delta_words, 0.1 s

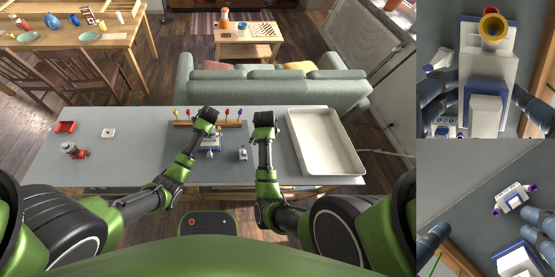R 258 743 440, 0 100 0, -49 0 -87, 76, tips 0 -47 146, 12 46 146, -12 46 147. L -1 765 488, -1 100 -1, -2 0 100, 44, tips 0 30 145, 12 -31 146, -12 -31 147. Base. Head 0 60. Camera 1734, 0 87 49, 100 0 0

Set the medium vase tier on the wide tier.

R right 0 open 1t500500500i500500500m500500500 L down 10 near 1 tipaway 0 close 15t500478494i500518496m500519495
